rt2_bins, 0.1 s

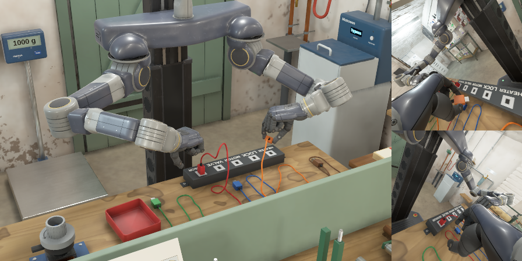R 403 -174 146, -20 26 -95, -41 85 32, 25, tips 15 19 124, 15 74 126, 7 43 74, -10 40 66, -22 39 59. L 410 103 142, -12 -31 -94, 58 75 -32, 6, tips 13 -33 124, 19 -63 125, 7 -45 63, -10 -42 57, -22 -42 51. Base. Camera 1516 -717 900, -78 40 -48, 46 89 0

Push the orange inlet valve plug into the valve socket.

0 131 128 127 123 133 122 189 128 128 128 128 128 128 128 128 128 128 128 128 128 128 128 124 121 129 119 120 120 255 128 128 128 128 128 128 128 128 128 128 128 128 128 128 128 128 128 128
